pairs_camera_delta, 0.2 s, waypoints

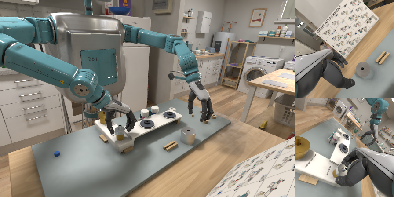R -103 114 606, -3 92 39, 90 -14 40, 45, tips 15 17 124, 24 77 126, 7 77 125. L 203 67 666, -4 93 37, -50 -34 79, 52, tips 15 -13 125, 24 -80 126, 6 -80 125. Base. Camera 436, 5 -92 -39

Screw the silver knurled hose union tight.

R: position x=+0 y=+0 z=+0 rotation rx=+0.6 ry=-11.5 rz=-4.8 grip=+1 thumb thumb_x=+0 thumb_y=+0 thumb_z=+0 index index_x=+0 index_y=+0 index_z=+0 middle middle_x=+0 middle_y=+0 middle_z=+0 | L: position x=+0 y=+0 z=+0 grip=+1 thumb thumb_x=+0 thumb_y=+0 thumb_z=+0 index index_x=+0 index_y=+0 index_z=+0 middle middle_x=+0 middle_y=+0 middle_z=+0 | base forward=+0 left=+0 turn_left=+0.0
